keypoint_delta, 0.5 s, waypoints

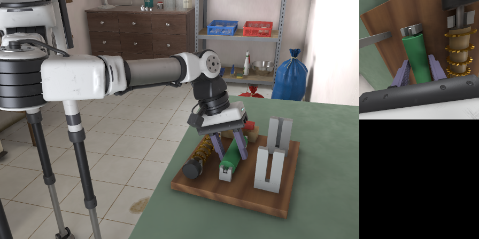R 121 408 639, 34 93 -14, -86 37 36, 42. Camera 453, -1 44 90, 100 2 0

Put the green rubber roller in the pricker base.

R501480500485507506515494494
